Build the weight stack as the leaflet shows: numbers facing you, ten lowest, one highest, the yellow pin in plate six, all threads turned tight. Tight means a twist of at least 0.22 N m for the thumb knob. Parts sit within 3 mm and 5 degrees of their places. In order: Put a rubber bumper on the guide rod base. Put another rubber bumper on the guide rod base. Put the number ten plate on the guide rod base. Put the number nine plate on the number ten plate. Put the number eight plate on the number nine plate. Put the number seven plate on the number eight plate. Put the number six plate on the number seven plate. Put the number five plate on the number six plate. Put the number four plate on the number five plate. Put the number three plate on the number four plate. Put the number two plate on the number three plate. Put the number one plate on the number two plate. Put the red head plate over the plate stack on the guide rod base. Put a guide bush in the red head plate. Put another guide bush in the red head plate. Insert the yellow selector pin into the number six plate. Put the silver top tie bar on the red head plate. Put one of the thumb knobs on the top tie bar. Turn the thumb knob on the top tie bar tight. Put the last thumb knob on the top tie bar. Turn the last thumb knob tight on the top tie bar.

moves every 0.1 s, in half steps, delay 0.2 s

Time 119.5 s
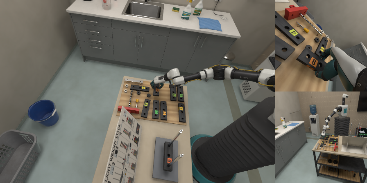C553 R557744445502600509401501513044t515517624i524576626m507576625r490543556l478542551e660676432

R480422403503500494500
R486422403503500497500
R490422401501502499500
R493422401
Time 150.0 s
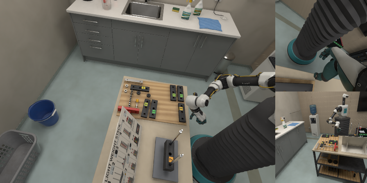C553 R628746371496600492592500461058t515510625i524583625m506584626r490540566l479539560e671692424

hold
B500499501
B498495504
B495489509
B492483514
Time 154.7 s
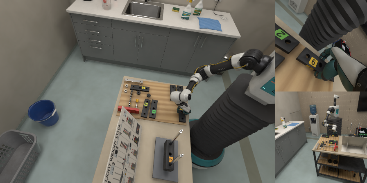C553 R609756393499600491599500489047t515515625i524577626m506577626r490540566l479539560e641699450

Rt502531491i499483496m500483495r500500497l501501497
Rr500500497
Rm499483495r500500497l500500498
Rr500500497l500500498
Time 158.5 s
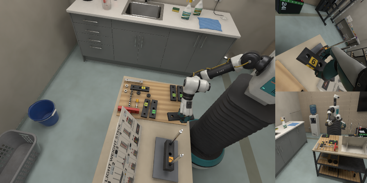C553 R581699354482598504509506401043t516518624i524576626m506576626r490542556l478542551e624694429

R491444480492540506500
R491444480490540504500
R493444482490538504500
R491444483490538504500
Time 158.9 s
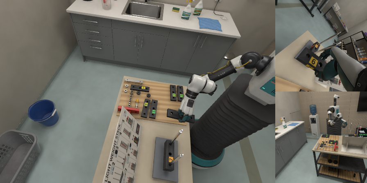C553 R578689350480598503481499402043t516518624i524576626m506576626r490542556l478542551e625697417

R491444483490538504500
R491444480489538503500
R490444476490538502500
R487442473490540499500
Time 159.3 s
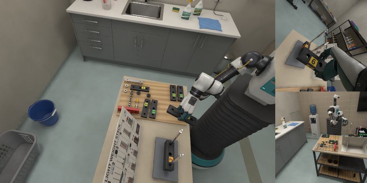C553 R575680346479598501456492411043t516518624i524576626m506576626r490542556l478542551e628697402

R487442468491540497500
R485444461493540496500
R484446448496538493500
R481448437497538492500
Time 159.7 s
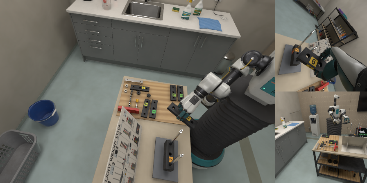C553 R572670340481598500433487427043t516518624i524576626m506576626r490542556l478542551e631693383

R479456427500538492500
R481464422501540493500
R486476425503540494500
R491484432503540494500
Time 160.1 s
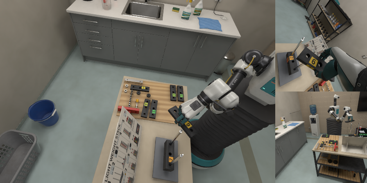C553 R567663327488599503415492449043t516518624i524576626m506576626r490542556l478542551e634680365

R494492441503538494500
R495494448503538494500
R499496458503540497500
R502496466500538500500
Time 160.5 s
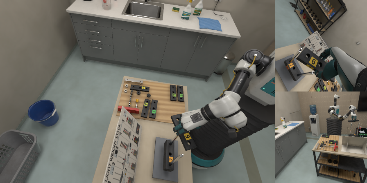C553 R565661314495600508403497474043t516518624i524576626m506576626r490542556l478542551e636668354

R505498474500534503500
R507502482500530503500
R508502489499524501500
R508500491497520503500
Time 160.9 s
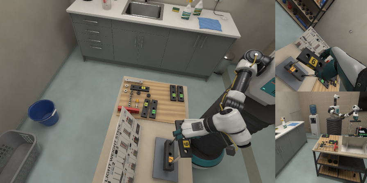C553 R564663307498600510400498500043t516518624i524576626m506576626r490542556l478542551e638660349

R507496493499514501500
R507496496501510501500
R507494498500506500500
hold
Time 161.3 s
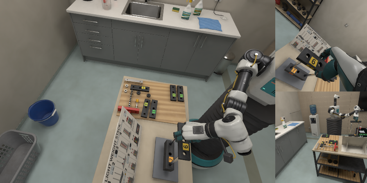C553 R565665305498600509401497513043t516518624i524576626m506576626r490542556l478542551e639658348

hold
hold
hold
hold
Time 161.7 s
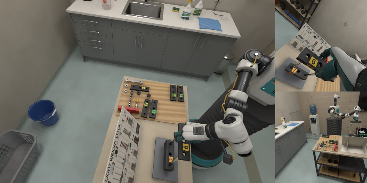C553 R565665305498600509401497515043t516518624i524576626m506576626r490542556l478542551e639658347

R507490501
Rt501530492i498482496r500501500
R507490501
hold
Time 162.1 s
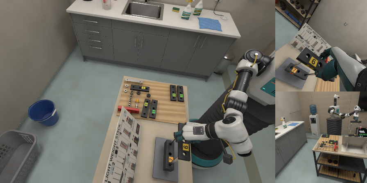C553 R566666305498600509401497515043t516518624i524576626m506576626r490542556l478542551e639658347

hold
R503498503
R503506503501498501500
R503514503
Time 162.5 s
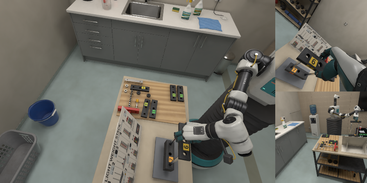C553 R566666305498600509401497515043t516518624i523576626m506576626r490543556l478542551e639658347

R503514500
R504518501
R504516501
R506512500
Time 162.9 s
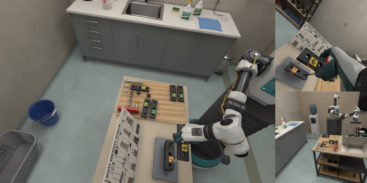C553 R565670305498600510401496514043t516518624i523576626m506576626r490543556l478542551e640661348

R504506499
R506500500
hold
R504490501
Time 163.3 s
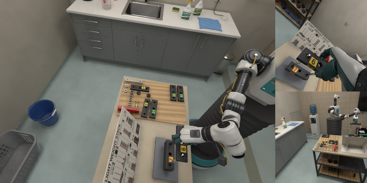C553 R566675305498600510401496514043t516518624i523576626m506576626r490543556l478542551e641663349

hold
hold
R504500501
R504516501
R504538501
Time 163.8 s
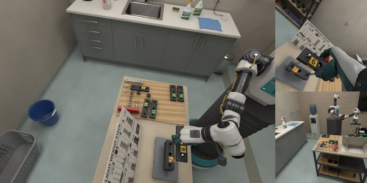C553 R566675305498600510401496514043t516518624i523576626m506576626r490543556l478542551e641664349

R503556500
R503576500
R503588500
R504598501
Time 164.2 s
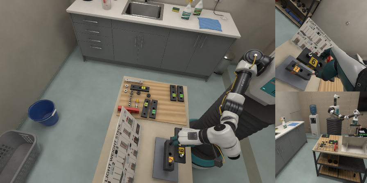C553 R566684305498600510401496514043t516518624i523576626m506576626r490543556l478542551e642668350

R503598500
R503590500
R504580501
R506564500
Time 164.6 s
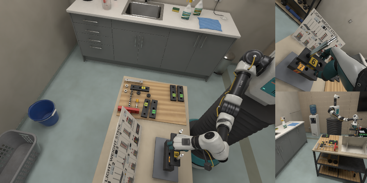C553 R565705305498599510401497514043t515518624i523576626m506576626r490543556l478542551e645677354

R504554499
R501536499
R503528500
R504516501
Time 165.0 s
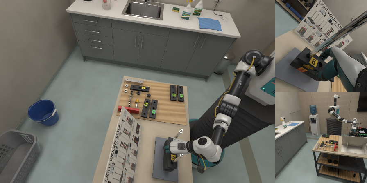C553 R565721305498599510401496514043t515518624i523575626m506575626r490543556l478542551e646680356

R504514501
R503508500
hold
hold
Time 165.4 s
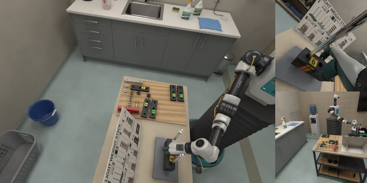C553 R566727305498600510401496514043t515518624i523575626m506575625r490543556l478542551e646681357

hold
R504498501t500516497i500491498m500492498
Rt499500500i500499500m500499500
Rt500498500i500502500m500502500
Rt500496500i500504500m500504500
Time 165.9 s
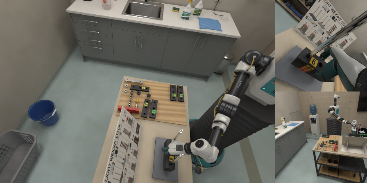C553 R565728305497600509401496514043t515517624i523575626m506575625r490543556l478542551e646681357

Rt500491500i500509500m500509500r500499502l500499501
Rt500492500i500509500m500509500r500500504l501498505
Rt500496500i500504500m500504500r500499504l500499504
Rt500501500r500497504l501498504
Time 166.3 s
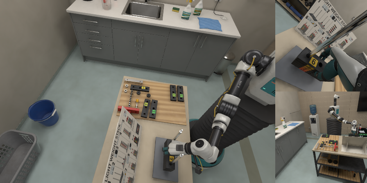C553 R565728305498600509401496514053t515512624i523580626m506580626r490543556l478541551e645681357

R503486500r500498504l500499504
R503468497r500499505
R500440494500498500500t500503500m500498500r500500504l500500503
R494416494501496499500t501512499i500495500m500494499r500500501l501501500
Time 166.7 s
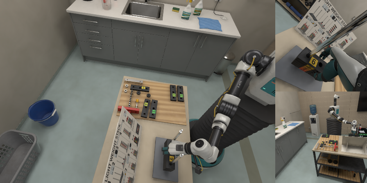C553 R565727305498600510401496514061t515509624i523585626m506585626r490540562l479539556e645681357

R484400499504490496500t500504500i500498500m500498500r500500501l501500501
R472394503508486494500t501514498i500492499m500492498r500500498l501501499
R458400518508482491500t499496500i500499500m501500500r500500501l500500501
R445412533507476490500
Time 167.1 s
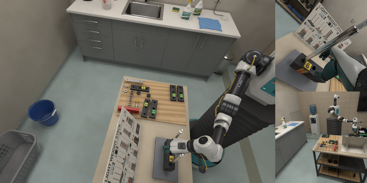C553 R564712304499599511401498511050t516517624i523582626m506581625r490540565l479539558e643677355

R437440556504472487500m500503501
R437466576500470489500
R443494590497472492500
R453514597497472494500
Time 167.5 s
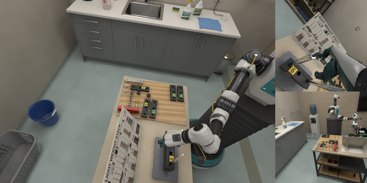C553 R553696311504599516400505495052t515514624i523580626m507580625r490540566l479539559e633669356

R462528599496472496500
R469534598494472497500
R473540599496474499500
R477544598496474499500
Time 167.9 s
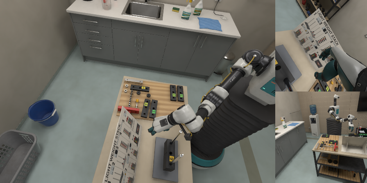C553 R542698330506599514404509475053t515513624i523580626m506580625r490540566l479539559e625677371

R480548598494474500500
R483548598494474500500
R486548598496474501500
R487550599496474501500
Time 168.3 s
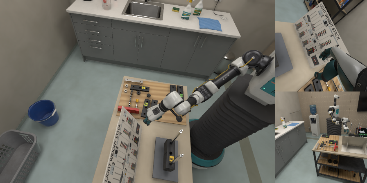C553 R537708350504599512410509456053t515513624i523580626m506580625r490540566l479539559e620687393

R490550596496474501500
R491550598496476501500
R493548596496476501500
R493548599497476503500
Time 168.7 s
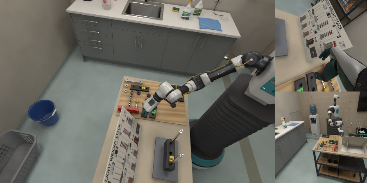C553 R533719370501600510420507440053t515513624i523580626m506580625r490540566l479539559e619691419

R494546600496478504500
R496544599496480504500
R497540589496484504500
R498532576499486504500
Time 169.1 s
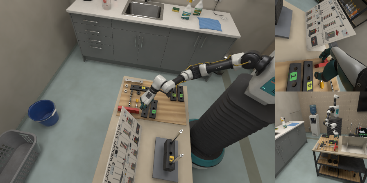C553 R531729390497600508431504427053t515513624i523580626m506580625r490540566l479539559e619685442

R501524559499488504500
R503516542500492503500
R503510525
R503502511500498500500
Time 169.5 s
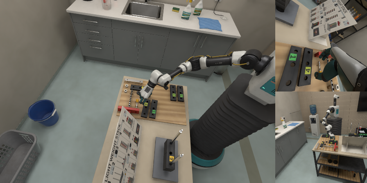C553 R530737406494600505439500420053t515513624i523580626m506580625r490540566l479539559e620678455

hold
hold
hold
hold
